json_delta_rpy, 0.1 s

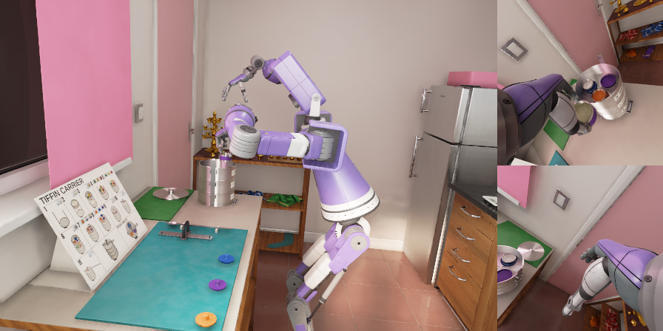R 464 -370 480, 0 0 -100, 100 0 0, 96, tips 15 -12 123, 21 106 124, 4 106 125, -13 107 122. L 443 4 268, 0 0 -100, -76 65 0, 29, tips 15 -16 124, 15 -76 125, 6 -45 63, -11 -43 56. Base. Camera 197 1581 623, 9 -97 -24, -99 -10 6

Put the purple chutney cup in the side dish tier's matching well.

{"left": {"position": {"x": 3.9, "y": -23.3, "z": -0.9}, "rotation": {"roll": 0.1, "pitch": 0.1, "yaw": 0.3}, "grip": 0.14}}
